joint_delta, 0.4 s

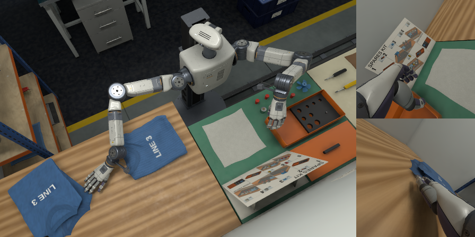R joints 51 108 -72 85 45 -49 82, 333 -843 772, 7 -31 -95, 25 -92 31, 29, tips 56 104 74, 28 142 98, 4 153 102, -18 145 98, -40 122 85. L joints 105 35 -69 100 88 -85 31, 532 67 988, 1 0 -100, -81 59 -1, 60, tips 15 -9 124, 21 -84 126, 4 -84 125, -12 -84 122, -27 -87 110. Torso joints 454. Base. Camera 808 -565 2201, -39 17 -91, 48 87 -4

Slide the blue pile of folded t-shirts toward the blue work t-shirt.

R497503515536549468475485t500500500i499500499m505473521r500500500l500500501 L500497499496499500499501t500500500i500500500m500500500r500500500 B500500500
